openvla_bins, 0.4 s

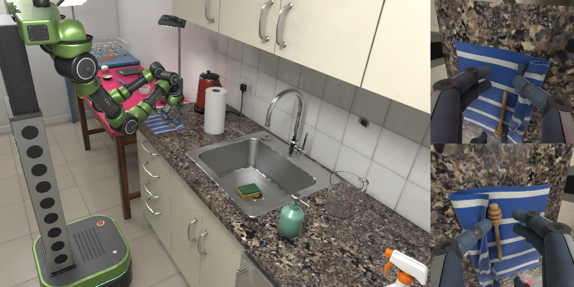R -243 -130 1856, -28 90 33, -78 -1 -62, 29, tips 0 -24 146, 12 23 147, -12 23 146. L -327 -199 1969, -29 90 32, 78 3 63, 29, tips 0 24 145, 12 -23 147, -12 -23 147. Base. Camera 1774, 5 -87 -50

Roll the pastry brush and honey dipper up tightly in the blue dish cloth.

86 141 102 150 145 100 60 128 128 128 128 128 128 128 128 128 85 139 101 152 147 98 61 128 128 128 128 128 128 128 128 128 128 128 128
